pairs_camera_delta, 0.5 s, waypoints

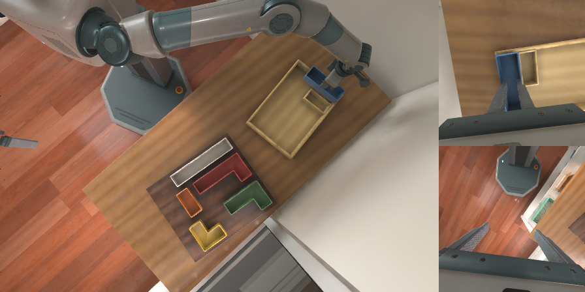R -654 -33 832, -1 8 100, 92 40 -2, 128. L 433 -256 1079, 0 9 100, -64 77 -7, 27. Base. Camera 1128, 1 -9 -100

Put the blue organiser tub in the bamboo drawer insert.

R: position x=+0 y=+0 z=+0 rotation rx=-0.1 ry=+0.0 rz=+0.0 | L: position x=+2 y=+3 z=+32 rotation rx=+0.0 ry=+0.1 rz=+0.0 grip=+3 | base forward=+0 left=+0 turn_left=+0.0
